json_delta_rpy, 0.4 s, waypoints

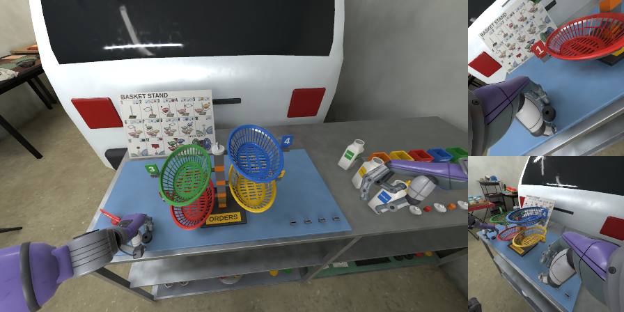R 310 -331 1055, -17 47 -87, 94 34 0, 17, tips 15 31 124, 24 63 125, 6 63 125, -10 40 66. L 395 248 809, 0 0 -100, -100 1 0, 46, tips 15 -16 124, 23 -77 125, 6 -77 125, -10 -40 66. Base. Head -6 44. Camera 136 -9 1387, 72 -8 -69, -11 -99 0

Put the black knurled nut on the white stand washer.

{"right": {"position": {"x": 0.0, "y": 0.1, "z": -0.2}, "grip": 0.17, "thumb": {"thumb_x": 0.4, "thumb_y": -0.1, "thumb_z": 0.0}, "middle": {"middle_x": 0.4, "middle_y": 0.0, "middle_z": 0.0}, "ring": {"ring_x": 0.0, "ring_y": 0.0, "ring_z": 0.1}}, "left": {"position": {"x": -0.1, "y": 0.0, "z": -3.6}, "rotation": {"roll": 0.0, "pitch": 0.0, "yaw": 0.1}, "grip": 0.39, "thumb": {"thumb_x": -0.1, "thumb_y": -4.8, "thumb_z": 0.0}, "index": {"index_x": 0.0, "index_y": 4.1, "index_z": 0.0}, "middle": {"middle_x": -0.1, "middle_y": 5.2, "middle_z": -0.2}, "ring": {"ring_x": 0.0, "ring_y": -0.1, "ring_z": 0.0}}, "base": {"forward": 0.2, "left": -0.2, "turn_left": 0.0}, "head": {"pan": -0.2, "tilt": 0.0}}
